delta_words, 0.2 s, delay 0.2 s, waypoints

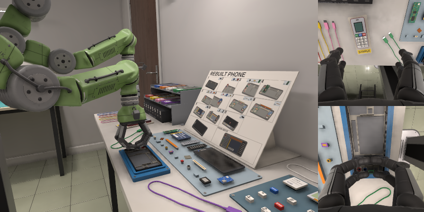R -95 275 664, 5 99 -13, -93 0 -37, 0, tips 18 -8 130, 18 5 130, -18 12 131, -18 -12 131. L -145 130 997, 0 100 0, 36 0 -93, 126, tips 18 74 147, 18 -74 147, -18 -74 147, -18 74 147. Base. Camera 303, -1 19 98, 100 5 0

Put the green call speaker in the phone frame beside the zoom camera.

R right 1 down 5 tipaway 0t500501499i500497499m500495498r500505498 L right 0 tipaway 0 B500500500
